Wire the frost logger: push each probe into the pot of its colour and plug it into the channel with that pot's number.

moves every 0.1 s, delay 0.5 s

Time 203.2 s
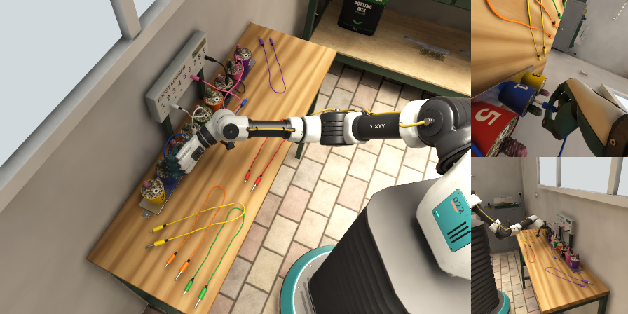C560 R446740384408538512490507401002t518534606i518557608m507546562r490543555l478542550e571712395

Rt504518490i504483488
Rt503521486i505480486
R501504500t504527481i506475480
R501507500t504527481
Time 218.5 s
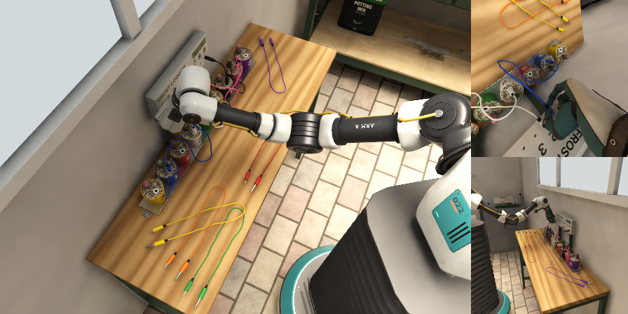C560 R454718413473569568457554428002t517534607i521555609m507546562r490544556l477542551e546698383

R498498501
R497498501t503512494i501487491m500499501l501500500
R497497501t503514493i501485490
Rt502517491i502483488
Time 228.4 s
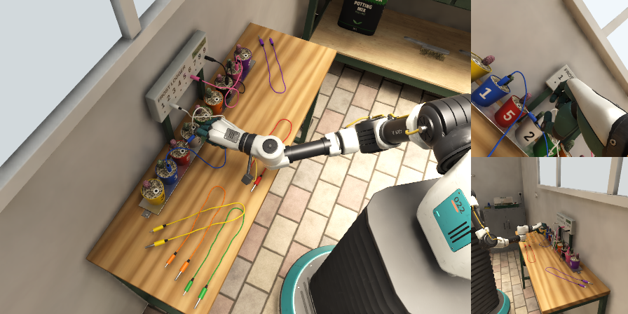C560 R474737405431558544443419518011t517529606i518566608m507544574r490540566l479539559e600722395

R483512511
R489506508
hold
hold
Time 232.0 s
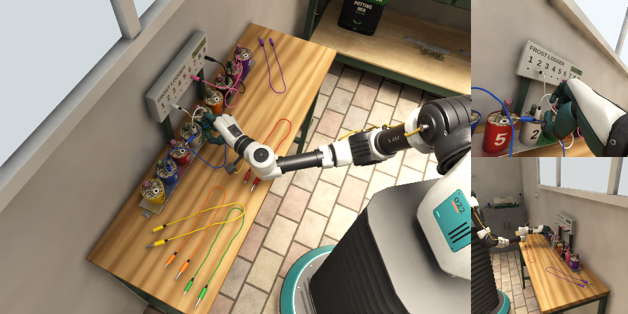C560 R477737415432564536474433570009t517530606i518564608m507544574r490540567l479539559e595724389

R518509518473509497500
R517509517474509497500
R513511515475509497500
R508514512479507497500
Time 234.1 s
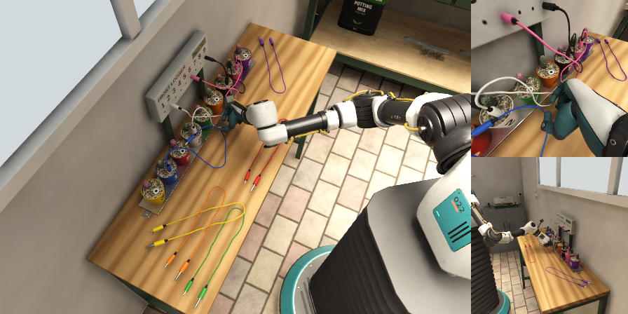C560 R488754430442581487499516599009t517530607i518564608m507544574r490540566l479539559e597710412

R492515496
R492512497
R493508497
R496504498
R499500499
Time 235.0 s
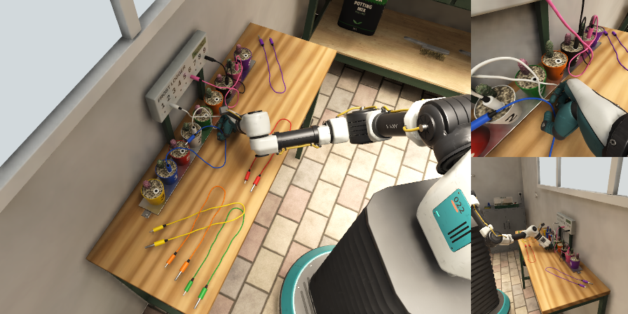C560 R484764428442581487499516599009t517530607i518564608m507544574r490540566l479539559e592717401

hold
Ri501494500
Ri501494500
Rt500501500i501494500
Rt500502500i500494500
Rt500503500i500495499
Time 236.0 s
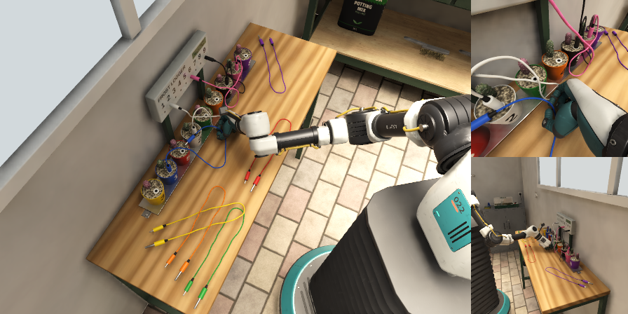C560 R484764428442581487499516599000t517535607i519555608m507544574r490540566l479539559e592717401

R503479496
R502477495t500506499
R500475494t501506499
R498475493t501506498
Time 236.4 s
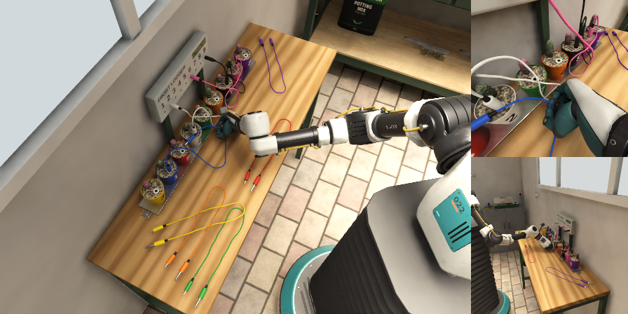C560 R484762428442581487499516599000t517538607i520550608m507544574r490540566l479539559e593716402

R496474491t501507498
R495474490t501505496i501496497m500500499
R494474490t502509494i502492494m500500497r500500497l500500498
R494474490t503513491i503487491l501500497
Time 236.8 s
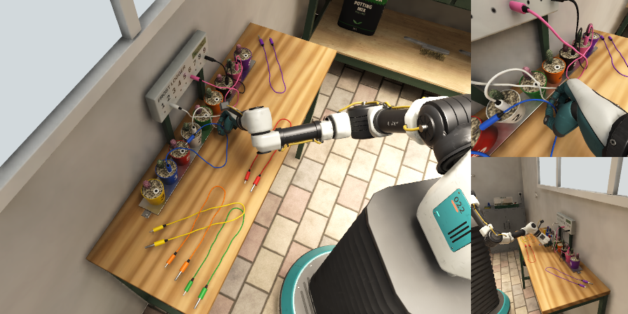C560 R485754426442581487499516599000t517540608i519551608m507544574r490540566l479539559e594713406

R494475490t503514491i503487491m500500497r500500497
R494476490m500500497r500500497l501501498
R494477490m500500497r500500497l500500498
R494477490m500500497r500500497l500500498
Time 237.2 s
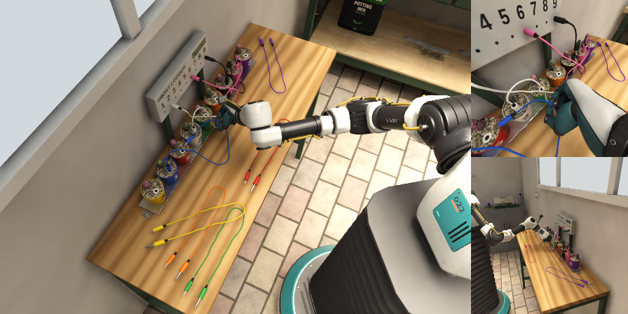C560 R483744423442581487499516599000t517542608i519552609m507544574r490540566l479539559e591712408

R494477489m500500497r500500497l500500498
R495478490m500500497l500501498
R496479491m500500497r500501498l500501498
R498479492m500500497r500501498l500501498
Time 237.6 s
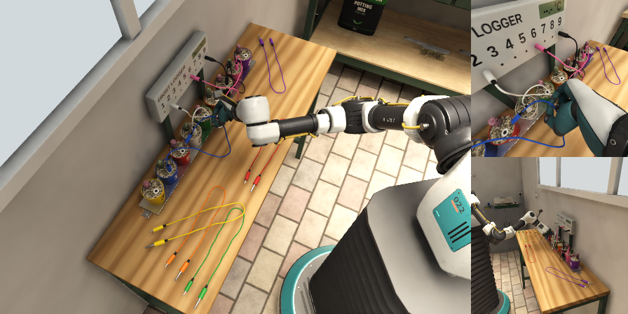C560 R480734419442581487499516599000t517542607i519551608m507544570r490540562l479540556e586711406

R499479492m500500497
R500480493m500501498r499501499l500501499
R501479494l500501499
R501480494r500501499
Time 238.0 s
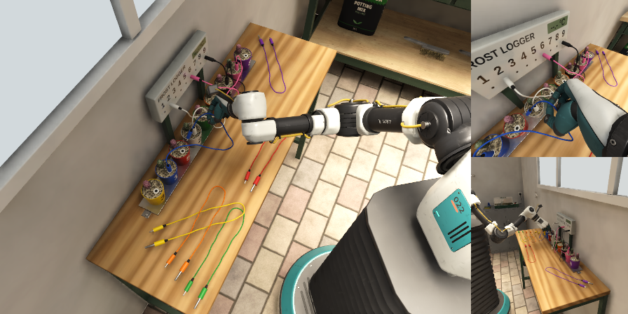C560 R478725416442581487499516599000t517542607i519551608m507544566r490540559l479540553e581712404

R501481494r500502499
R501486495
hold
hold
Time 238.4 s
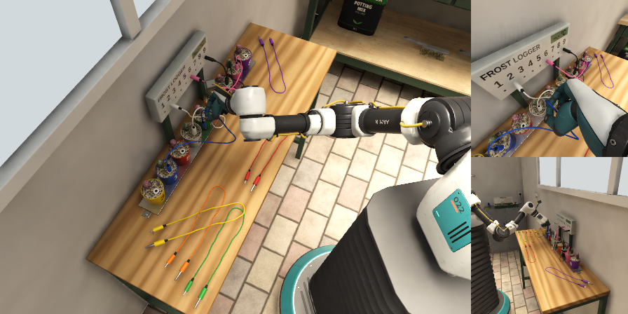C560 R478717413442581487499516599000t517542607i519551608m507545563r490541557l478541551e577711403

hold
hold
hold
hold
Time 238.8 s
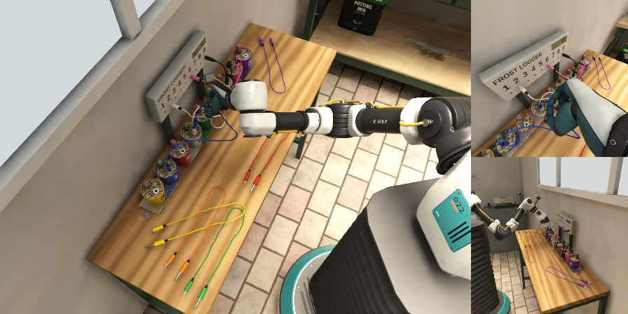C560 R478711411442581487499516599000t517542607i519551608m507545563r490543556l478542551e575710402

R507504498
R515512498
R520519498501499499500
R521523498
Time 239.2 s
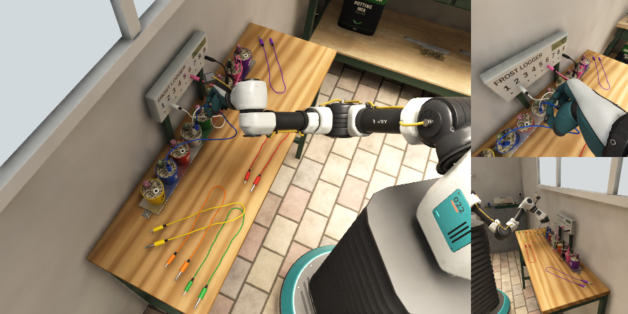C560 R478711411442581487499516599000t517542607i519551608m507545563r490543556l478542551e575710402

R518526498501500499500
R514528499501501498500
R511529499501501497500
R509529500502501497500
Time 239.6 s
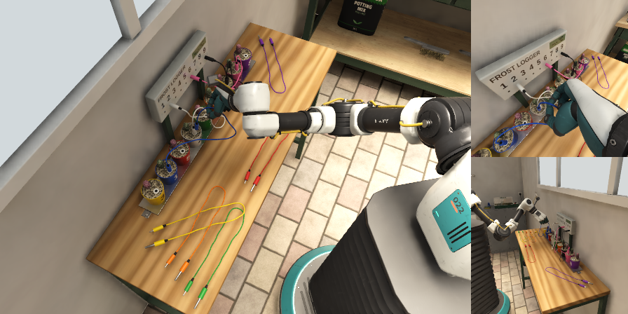C560 R481715411443581487499515599000t517542607i519551608m507545563r490543556l478542551e581710406

R510527499502501497500
R512524499502501497500
R514521499502501497500
R515519498503501496500
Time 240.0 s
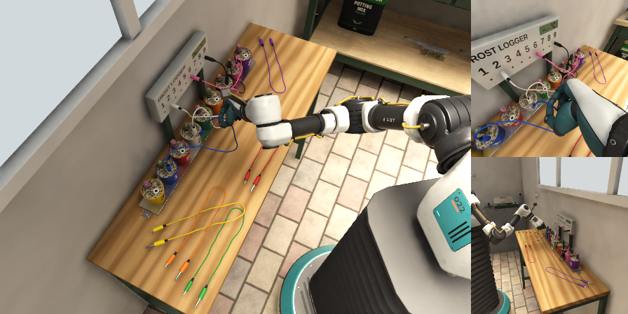C560 R489727411445582488500514599000t517542607i519551608m507545563r490543556l478542551e590713406

R516518498503501496500
R516517498502501496500
R516517498502501496500
R516517497503501496500
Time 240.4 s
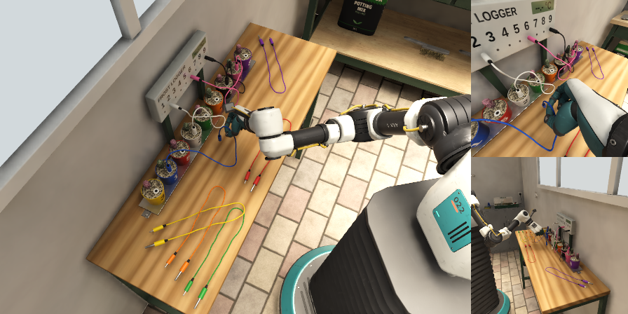C560 R493738411448585491501511599000t517542607i519551608m507545563r490543556l478542551e596717402

R516518497503501496500
R516517498502501497500
R515517498502501497500
R514517498502501497500
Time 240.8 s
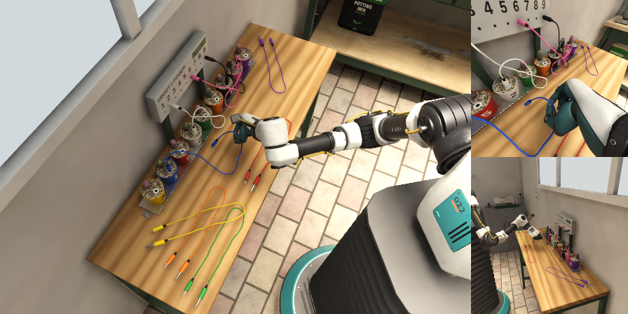C560 R500746411453588495504508600000t517542607i519551608m507545563r490543556l478542551e601720399

R513516498502501497500
R511515498502500497500
R510515498502500497500
R509513498
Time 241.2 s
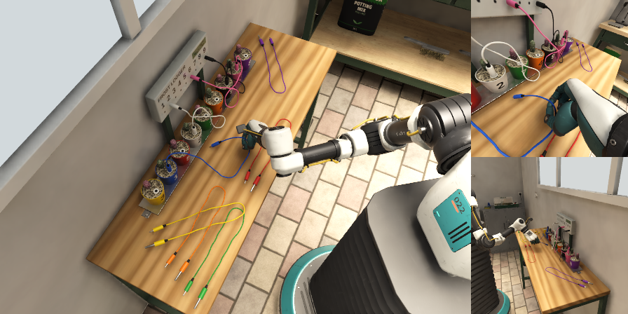C560 R507754411457590499505504600000t517542607i519551608m507545563r490543556l478542551e606722395

R506507499501501499500
hold
R500499499
hold
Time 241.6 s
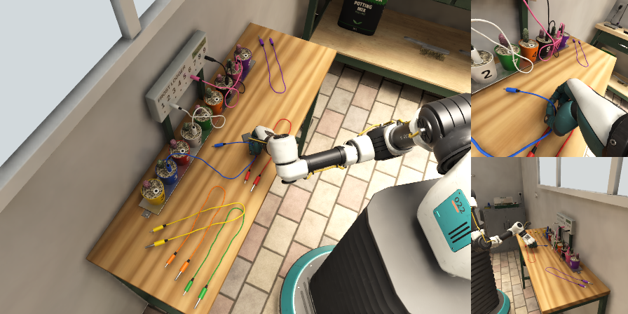C560 R513762410461592502506501600000t517542607i519551608m507545563r490543556l478542551e610724391

hold
hold
hold
Rt502508494i502493494m500500502r500499501l500499501
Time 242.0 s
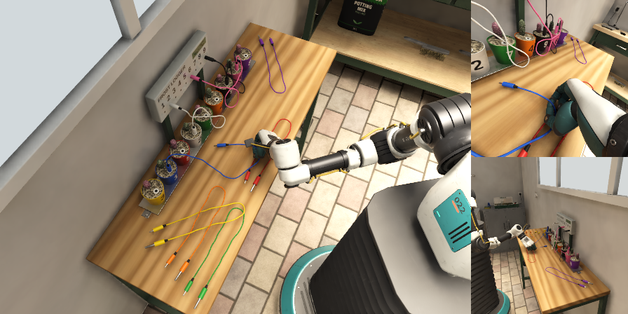C560 R515765411463593503507499600000t517542607i519551608m507545563r490543556l478542551e611724390

Rt500495498i499507498m499499505r500498504l501498503
Rt500483500i498519500m499500507r500499506l501498507
Rt499480502i497520501m500499508r500498508l501498507
Rt500485501i498514501
Rm500499504
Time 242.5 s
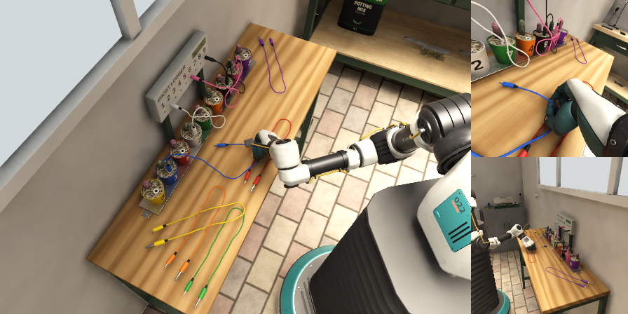C560 R515765410463593503507500600000t517542607i519551608m507545563r490543556l478542551e611724390

Rt500498499r500500502l500500501
hold
hold
hold
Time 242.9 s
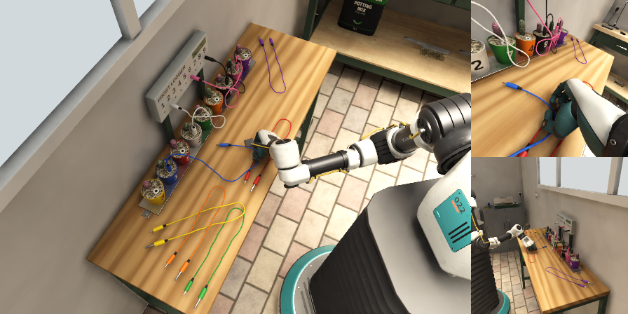C560 R515765410463593503507500600017t516525607i517570608m506544571r490540564l479539558e611724390

hold
hold
R500499500
R500499501
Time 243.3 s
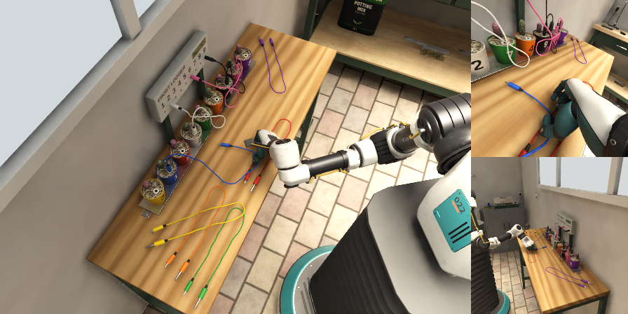C560 R515765410463593503507500600021t517522606i517572608m506543574r490540566l479539559e611724390

R500499502
R500498503
R500498503
R500496502
R500493501
R499490500
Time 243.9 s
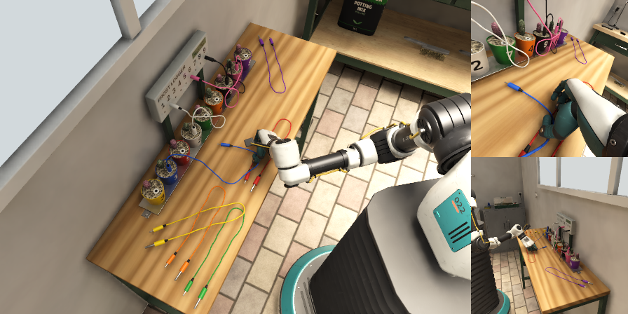C560 R515765411463593503507500600021t517522606i517572608m506543574r490540566l479539559e611724391

R498488500
R497487501
R495483502
R493480502
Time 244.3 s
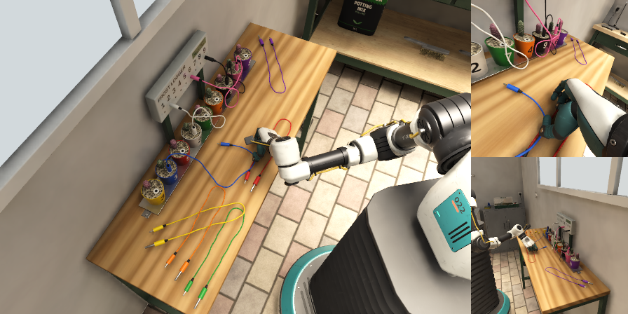C560 R515764412463593503507500600021t517522606i517572608m506543574r490540566l479539559e611723393

R491479502
R491481502
R494486501
hold
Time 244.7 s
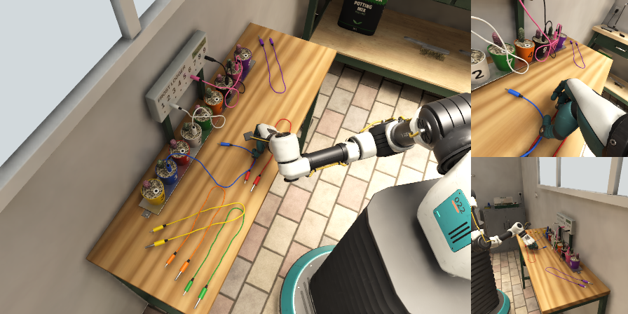C560 R514759413463593503507500600021t517522606i517572608m506543574r490540566l479539559e610722396

hold
hold
R493503501500500501500t501505500i501495500
R486507502500501502500
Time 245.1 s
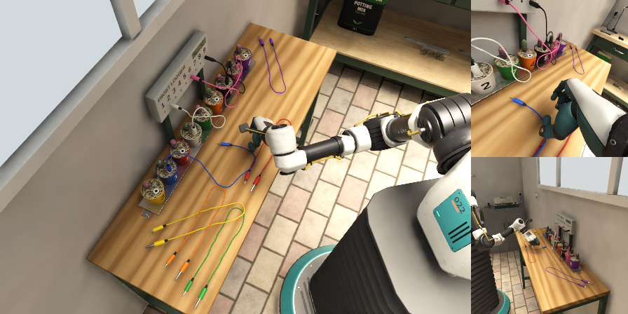C560 R510751414463593503507500600021t517522606i517572608m506543574r490540566l479539559e605720399

R479511503500502503500i501495500
R476513503500503504500t500502500i500496500
R478512503501503504500
R483509502501502503500t500502500
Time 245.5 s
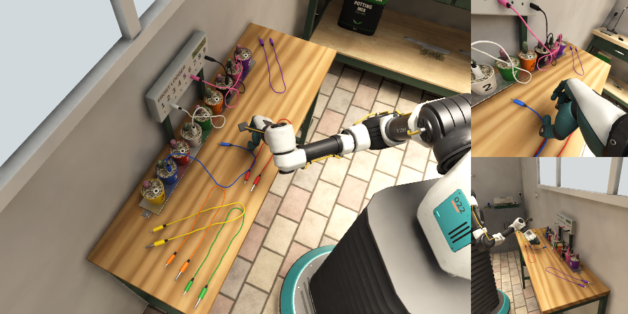C560 R510752415462593503507500600020t517523606i517571608m506543574r490540566l479539559e605720399

R491504500t500499499i501498499
R498501499500500501500t500504499i501494498m500500498r500500498l500501498
Rt500501500i500498500m500501500r500500499l501500500
Rt500505499i500497499m500500499r500500498l501500499
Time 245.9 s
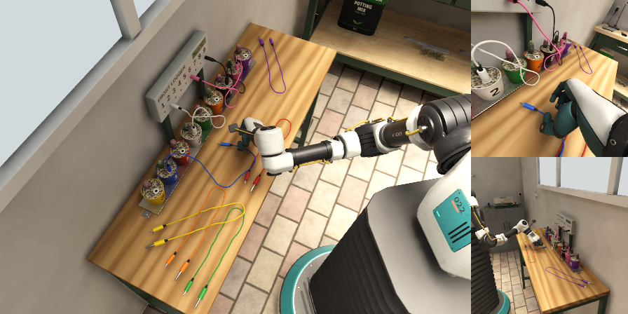C560 R500757417458591505511500599012t517527606i517566608m506543574r490540566l479539559e598723393

R499498500t500499501i499504501m500500502r500500501l500500501
R493503501l500500501
R488509501
R487512501
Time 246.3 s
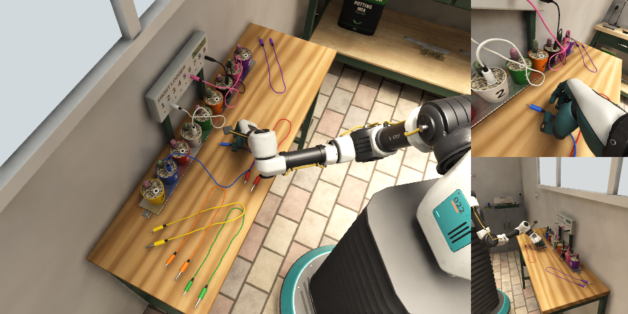C560 R498759417457590505511500599008t517530606i518561607m506543573r490540565l479539558e596723391

R488512500
R492511500
R496509500
R499508499
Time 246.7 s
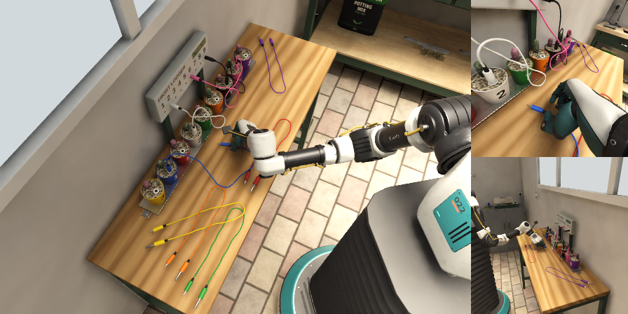C560 R495761417457590505511500599010t517529606i517565608m506543574r490540566l479539559e594724390

R500507499
hold
hold
Rt500505500i501495500
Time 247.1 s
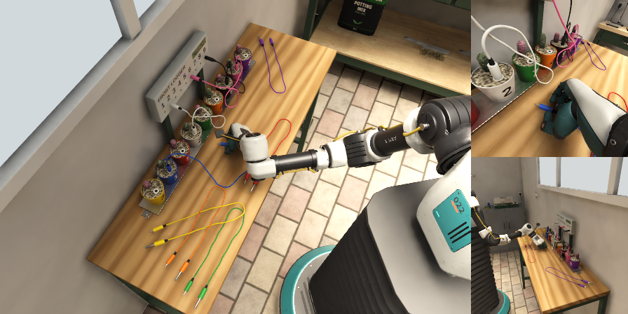C560 R491766418457590505511500599011t517529607i517565608m506543575r490540566l479539560e590724386

hold
hold
Ri500495500
hold
